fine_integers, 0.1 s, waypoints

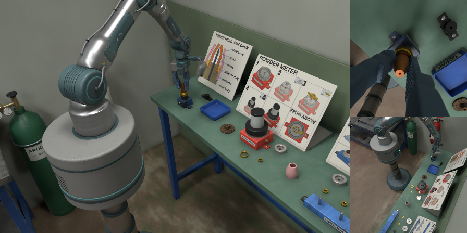R 610 161 109, 1 0 -100, 46 -89 0, 24. Camera -317 -992 1006, 48 65 -59, 76 -64 -11
61037,16095,10932,30511,7466,133,2407

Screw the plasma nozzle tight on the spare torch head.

61036,16252,10913,30492,7565,94,3616
